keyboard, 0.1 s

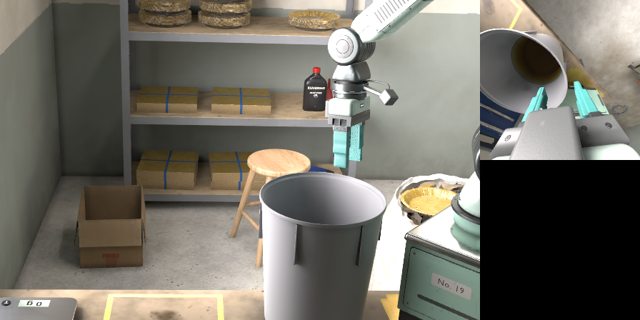R 235 550 1390, 4 99 -14, 53 9 84, 55. Camera 865, 1 38 93, 100 -4 0

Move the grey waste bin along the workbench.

> d2 f1 w1 e2 l1 x3
